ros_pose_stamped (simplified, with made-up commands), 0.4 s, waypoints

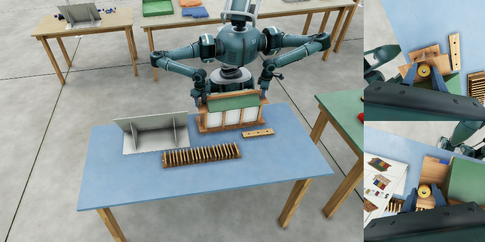R 320 -304 195, 0 -1 -100, -46 89 -1, 36. L 309 101 198, 0 0 -100, 88 -48 1, 36. Base. Camera 1494 -513 1203, -72 5 -69, 13 99 -5
right_pose: {position: {x: 0.3201, y: -0.3044, z: 0.1947}, orientation: {x: -0.238, y: 0.971, z: -0.004, w: 0.001}}
right_gripper: {position: 0.0360}
left_pose: {position: {x: 0.3090, y: 0.1012, z: 0.1978}, orientation: {x: 0.859, y: 0.512, z: 0.001, w: 0.003}}
left_gripper: {position: 0.0360}
base: {forward: 0.0000, left: 0.0000, turn_left: 0.000}

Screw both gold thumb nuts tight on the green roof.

right_pose: {position: {x: 0.3200, y: -0.3044, z: 0.1947}, orientation: {x: -0.238, y: 0.971, z: -0.004, w: 0.000}}
right_gripper: {position: 0.0000}
left_pose: {position: {x: 0.3089, y: 0.1010, z: 0.1981}, orientation: {x: 0.859, y: 0.512, z: 0.001, w: 0.003}}
left_gripper: {position: 0.0015}
